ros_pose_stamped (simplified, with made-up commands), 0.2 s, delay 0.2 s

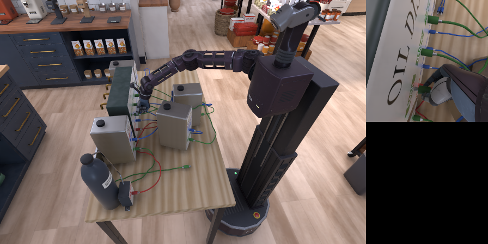R 651 -305 1037, 60 50 -63, -29 -60 -75, 4, tips 7 29 103, 13 52 105, 5 38 53, -8 36 47, -19 36 43. Base. Camera 600 585 1830, -17 -68 -71, -97 25 0
pose: {position: {x: 0.6507, y: -0.3051, z: 1.0375}, orientation: {x: -0.861, y: 0.267, z: -0.237, w: 0.362}}
gripper: {position: 0.0035}
thumb: {thumb_x: 0.0069, thumb_y: 0.0289, thumb_z: 0.1034}
index: {index_x: 0.0133, index_y: 0.0517, index_z: 0.1054}
middle: {middle_x: 0.0055, middle_y: 0.0384, middle_z: 0.0528}
ring: {ring_x: -0.0085, ring_y: 0.0365, ring_z: 0.0469}
little: {little_x: -0.0186, little_y: 0.0356, little_z: 0.0427}
base: {forward: 0.0000, left: 0.0000, turn_left: 0.000}

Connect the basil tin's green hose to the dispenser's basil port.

pose: {position: {x: 0.6591, y: -0.3042, z: 1.0391}, orientation: {x: -0.860, y: 0.266, z: -0.239, w: 0.363}}
gripper: {position: 0.0000}
thumb: {thumb_x: 0.0160, thumb_y: 0.0577, thumb_z: 0.0897}
index: {index_x: 0.0190, index_y: 0.0220, index_z: 0.0893}
middle: {middle_x: 0.0054, middle_y: 0.0384, middle_z: 0.0529}
ring: {ring_x: -0.0086, ring_y: 0.0366, ring_z: 0.0467}
little: {little_x: -0.0183, little_y: 0.0356, little_z: 0.0428}
